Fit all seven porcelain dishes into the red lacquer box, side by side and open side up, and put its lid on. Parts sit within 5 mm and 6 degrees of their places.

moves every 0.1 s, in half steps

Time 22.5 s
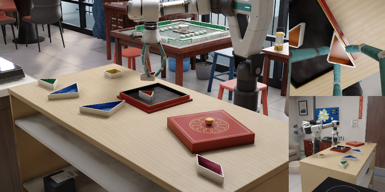C520 R510640702499600499540501592033t500479697i521513699m481512699e500584789

hold
hold
hold
hold
R504508494506500498500m551475471
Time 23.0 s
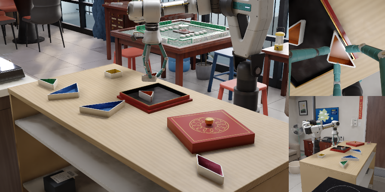C520 R511641702499600499539501592033t500479697i521513699m481512699e500585789

R505518491512500497500
R505526491
R504528494
R504532499
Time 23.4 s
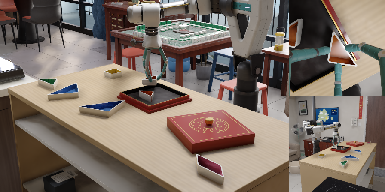C520 R511645701501600504539496592033t500479697i524512700m483513698e500586785

R502532499t500537486i446470468m549473472
R502528499
R502522499i444472468m547471473
R503514501
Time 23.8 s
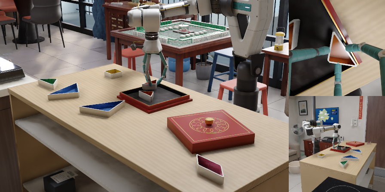C520 R511650701501600504539496592033t500479697i523512699m482513698e500588785

R501510502
hold
R502502499
Rt501537486i445470467m549473472
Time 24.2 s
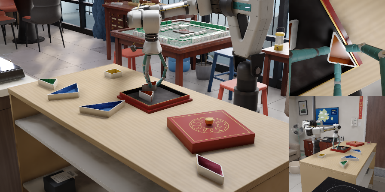C520 R511651701501600504539496592033t500479697i523512699m482512698e500589785

hold
hold
Rt501528490i456477478m538479481
R503496501t500510497i484492495m514492495
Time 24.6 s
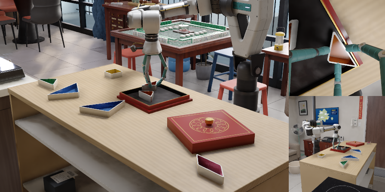C520 R511651701501600504539496592034t500478697i523512700m482513698e500589785

R503494501t500499500i500501500m499500500
Rt500499500i501501500m499500500
R504492499t500498500i501500500m499500500
Rt500498500i501500500m499500500
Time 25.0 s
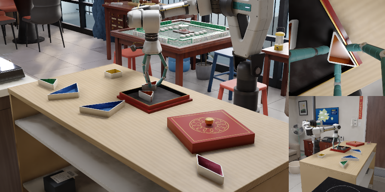C520 R511651701501600504539496592039t500475698i525514700m479514698e500589786

R504492499t500497500i503501500m497501500
Rm498502500
Rt500498500i502501500m497502500
Rt500498501i500501500m497501501
Rt500497502m497500501
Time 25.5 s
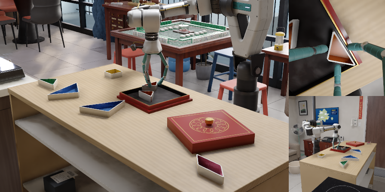C520 R511650701501600504539496592048t500471699i528516700m474516699e500589785

hold
Rt500498501m499500500
Rt500499500m499500500
R501476504
R500440515e493454516
R493418548501502502500e493434552
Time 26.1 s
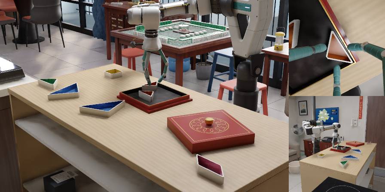C520 R511645703501600504539496592050t500469699i527516700m473516699e500587786

R485422597501504502500e500438603
R478446640500506500500e515460645
R472470668500508500500
R471486680499508498500
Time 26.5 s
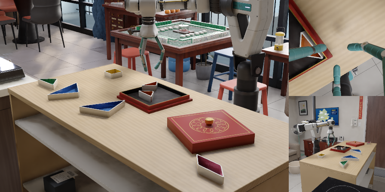C520 R506637724500600504543497590050t500469699i527516700m473516699e501578805

R471496680500510500500
R472498679500510500500
R472496679500510500500
R472496679500510500500
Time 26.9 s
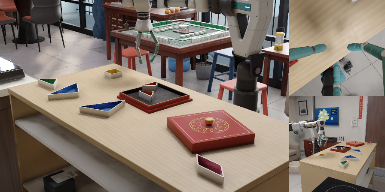C520 R501637754500600503547497588050t500469699i527516700m473516699e513577835

R473498681500510500500
R480498680500510500500
R491498682500510500500
R506496681501510502500
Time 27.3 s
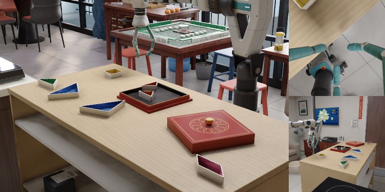C520 R497637783501600502552498585050t500469699i527516700m473516699e533573859

R519496682501510502500
R531494679499510503500e671460589
R537496679498510501500
R539496678498508501500
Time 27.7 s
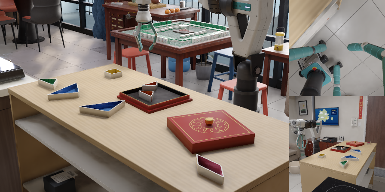C520 R501637813500600501557499582050t500469699i527516700m473516699e560566875

R538498676500508500500
R536496665500506500500e638478527
R532498644e614486517
R526496608500504500500e581494509
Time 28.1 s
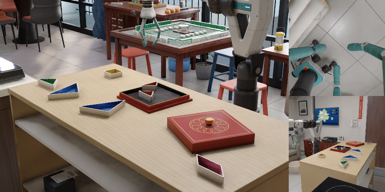C520 R507637839500600500559500580050t500469699i527516700m473516699e584561880

R516498562
hold
hold
R502498499
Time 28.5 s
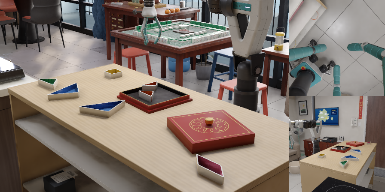C520 R508637845500600500560500580050t500469699i527516700m473516699e590561881

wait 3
R499498498
R499498496
hold
hold
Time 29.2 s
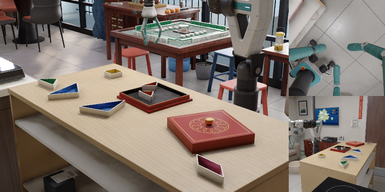C520 R508637845500600500560500580050t500469699i527516700m473516699e589561881

hold
hold
B500499503
B499498510
B497495521
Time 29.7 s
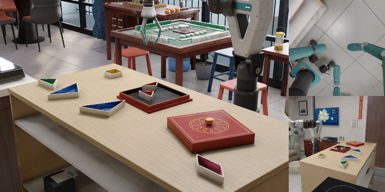C520 R507637843500600500559500580050t500469699i527516700m473516699e588561881

B495492533
B494489544
B494486554
B493484562
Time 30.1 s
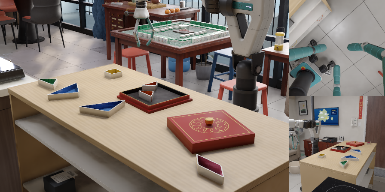C520 R495637833500600500549500587050t500469699i527516700m473516699e571561880

B492483568
B492482574
B492481577
B491481579
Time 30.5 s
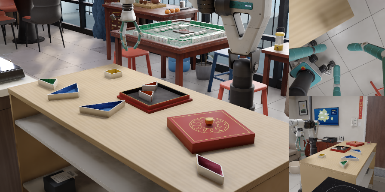C520 R478637811500600500529500596050t500469699i527516700m473516699e542561873

B491481579
B491481578
B492482574
B492483569
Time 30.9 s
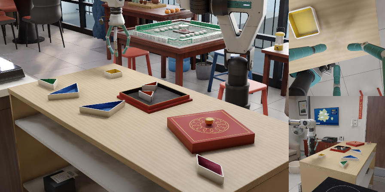C520 R466637783500600500506500600050t500469699i527516700m473516699e514561858

B493484562
B494487554
B495489544
B496492534
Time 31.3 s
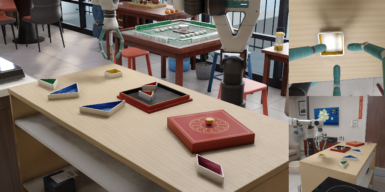C520 R460637762500600501490499599050t500469699i527516700m473516699e496561845

B497495523
B499498511
hold
hold
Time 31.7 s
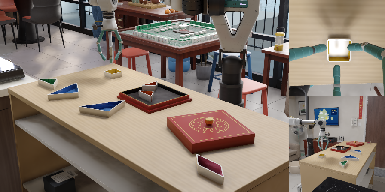C520 R460637757500600501485499599050t500469699i527516700m473516699e492561840

hold
hold
R500526506t500501500i498499500m501499500
R500554511t500507500i493496500m506497500
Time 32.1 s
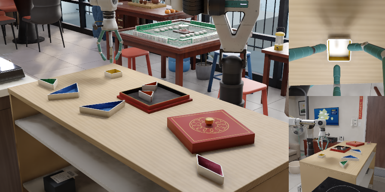C520 R460638757500600500485500599049t500469699i527515700m473515699e492561841

R500576515t500512500i489494500m510494500
R499578513t500512500i489494500m510494500e501510504
R499570509t500502500i498499499m501499500e498512501
R501554504t500511496i485491494m514492495
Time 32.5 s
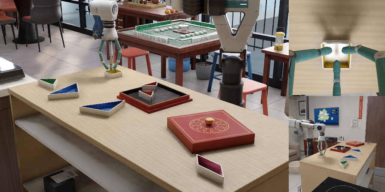C520 R460650759500600500486500599025t500481700i516509700m483510699e492562841

R503534501t500503500i497498500m502499500
Rt500502501i499499501m502499501
Rt500502500i496498500m505497500
Rt500519493i476486489m525486489
